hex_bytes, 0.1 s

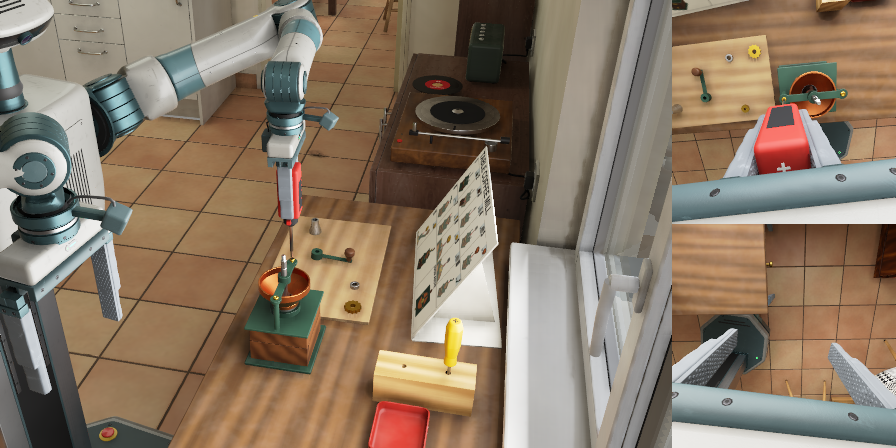R -309 620 693, 0 100 0, -36 0 -93, 128. L -84 770 1269, 1 100 0, -15 0 -99, 42. Base. Camera 1080, 0 54 84, 100 -1 0

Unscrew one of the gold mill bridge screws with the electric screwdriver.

800800800800800800000800800800800800800C8A800800800
